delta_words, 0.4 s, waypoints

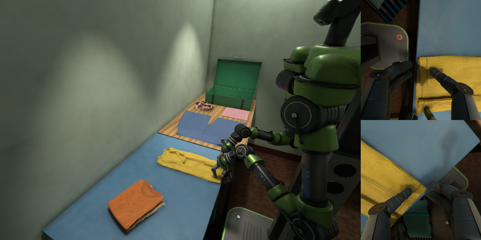R 300 718 819, -7 100 -3, 94 7 33, 35, tips 0 -27 145, 12 26 146, -12 26 146. L 246 718 686, -8 100 4, -90 -9 43, 36, tips 0 27 146, 12 -26 146, -12 -25 147. Base. Camera 742, 1 46 89, 100 -2 0

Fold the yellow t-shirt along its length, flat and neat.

R down 6 open 1t500499500i500500500m500501500 L left 1 down 7 away 1 open 1t500500500i500499501m500500500
